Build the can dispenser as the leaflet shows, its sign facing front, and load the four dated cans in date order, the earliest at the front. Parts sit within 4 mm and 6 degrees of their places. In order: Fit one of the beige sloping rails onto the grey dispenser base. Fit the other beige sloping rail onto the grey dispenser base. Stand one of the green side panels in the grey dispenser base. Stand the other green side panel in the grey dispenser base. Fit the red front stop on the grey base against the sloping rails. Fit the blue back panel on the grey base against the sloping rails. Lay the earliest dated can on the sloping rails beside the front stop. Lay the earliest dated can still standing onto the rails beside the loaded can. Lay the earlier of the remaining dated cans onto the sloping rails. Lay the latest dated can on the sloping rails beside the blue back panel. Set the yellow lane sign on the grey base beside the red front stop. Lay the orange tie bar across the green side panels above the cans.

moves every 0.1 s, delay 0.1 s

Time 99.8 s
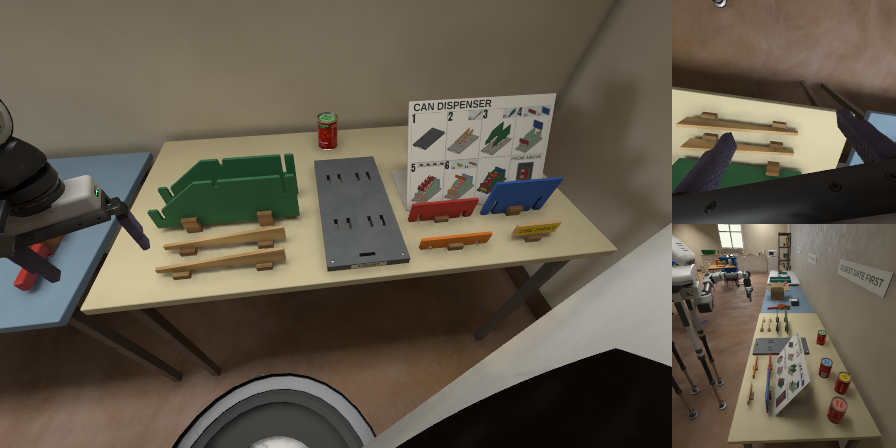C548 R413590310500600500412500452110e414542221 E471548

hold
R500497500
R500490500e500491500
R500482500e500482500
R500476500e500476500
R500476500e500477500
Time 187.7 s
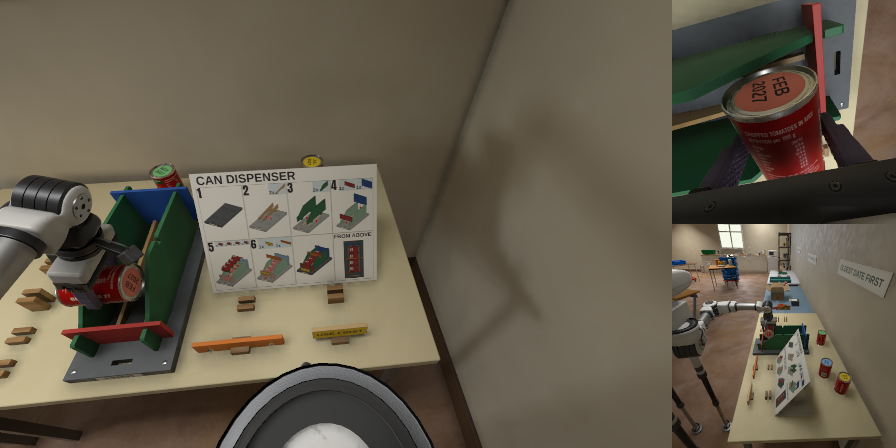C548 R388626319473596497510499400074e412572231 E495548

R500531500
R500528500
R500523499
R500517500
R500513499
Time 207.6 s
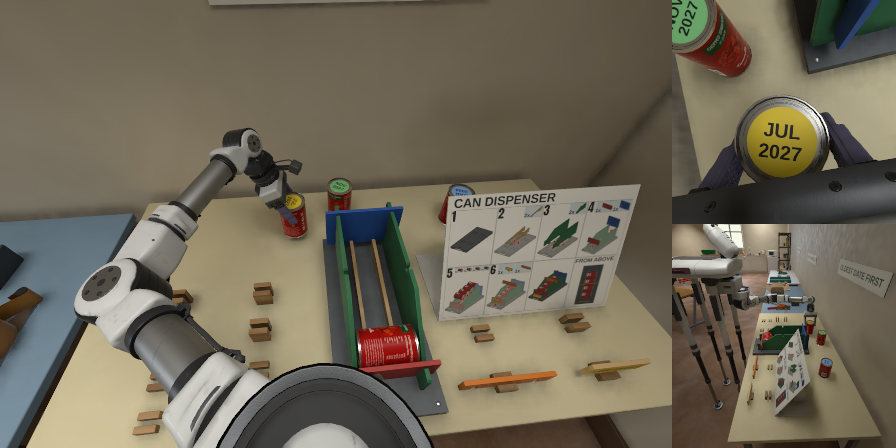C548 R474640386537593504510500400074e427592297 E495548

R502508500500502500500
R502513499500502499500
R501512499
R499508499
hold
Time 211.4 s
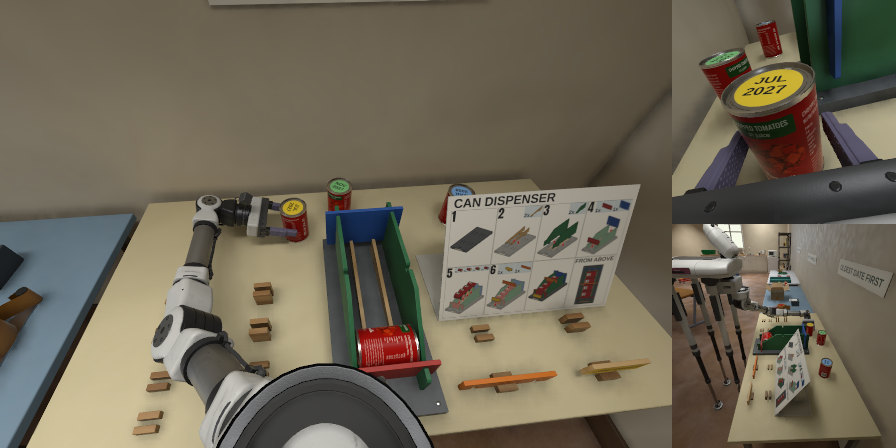C548 R475650386596528507507500400079e439622294 E495548

R500500500500500501490
R500498500500500501490
R500488500500500502490
R500474499500500504500
R501459498499500510500
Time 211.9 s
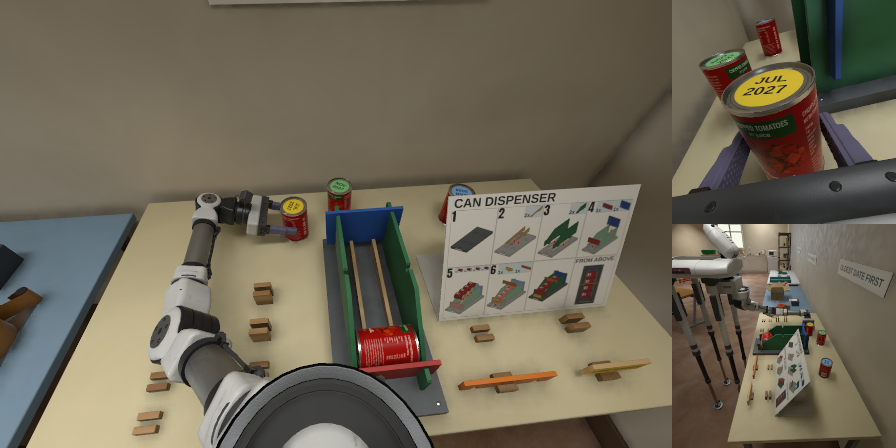C548 R475647385595530507507500400074e438622293 E495548

R502451495499500515500
R504451492499501518500
R506454489499500518500
R510459486498500518500
R512463483498500518500
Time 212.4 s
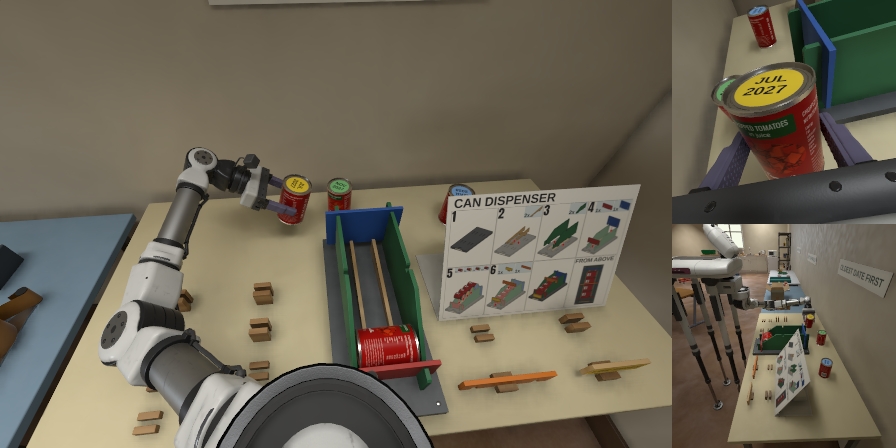C548 R477625382583556506507500400074e428609290 E495548

R514467479499501518500
R517470476499500518500
R520474472498500519500
R522478470498500519500
R525482466498501519500
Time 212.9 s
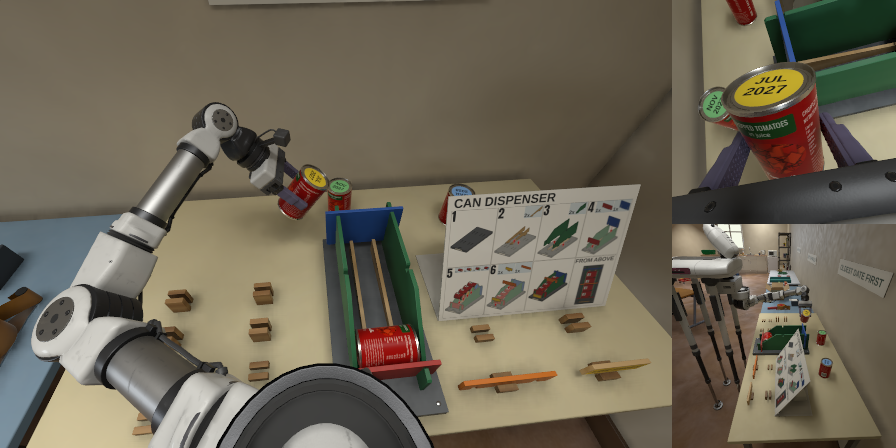C548 R484611372563578505508500400074e421591287 E495548

R527485463499500518500
R529489460498500518500
R530491459498500518500
R532493458498500518500
R533493457499500518500
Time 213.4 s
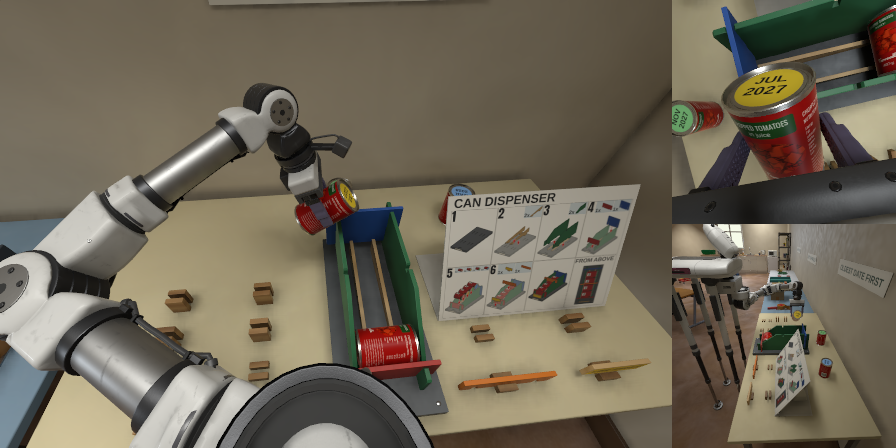C548 R499604351530595502508500400074e420573287 E495548

R533493457498501518500
R532493457498501518500
R532494457498500518500e530460528
R531496458499500518500
R528503463498500518500
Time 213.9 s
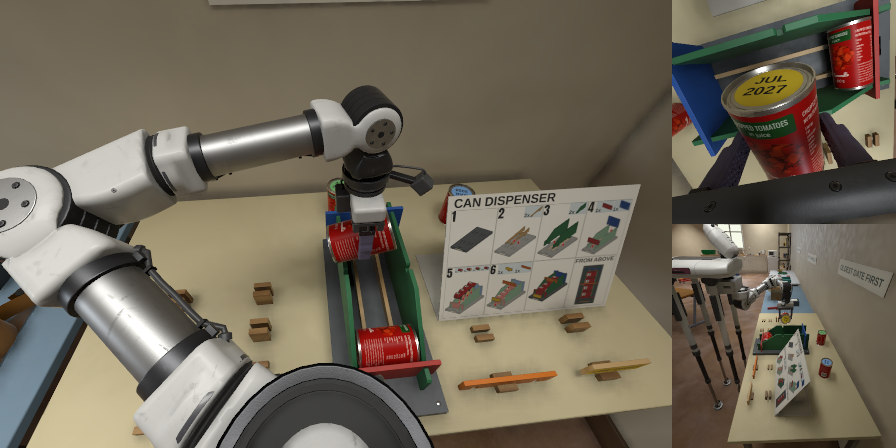C548 R516602329499600500508500400074e430552297 E495548

R522511470498500518500
R513517481499500515500e538490530
R505519490499500512500e526508527
R501513497e513513517
Re505505506
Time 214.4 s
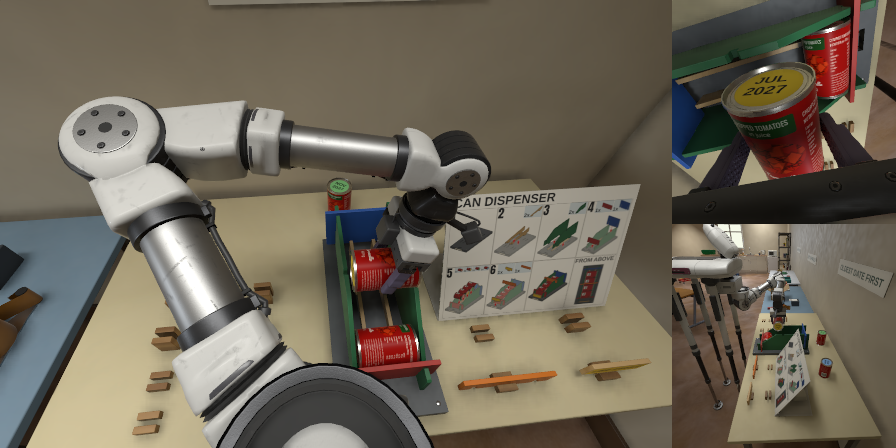C548 R523609318472596498507500400074e449542312 E495548

hold
hold
hold
R500499500500500501500
R501498500
hold
